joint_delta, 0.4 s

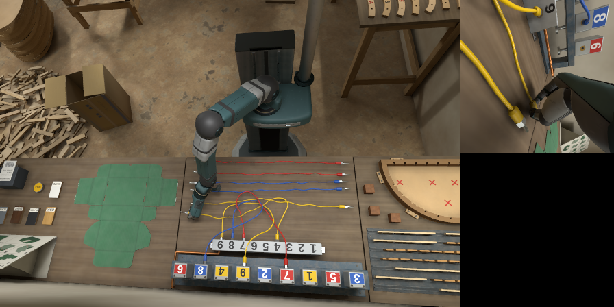R joints 37 57 110 -41 -46, 515 -366 12, 5 -58 -81, 100 -4 9, 0, tips 13 37 122, 16 60 124, 7 43 68. Torso joints 701. Base. Camera 755 30 1388, -37 -14 -92, -5 99 -14

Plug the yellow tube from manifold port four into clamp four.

R503459532524488499t504513496i503482494m500500497 B500500500
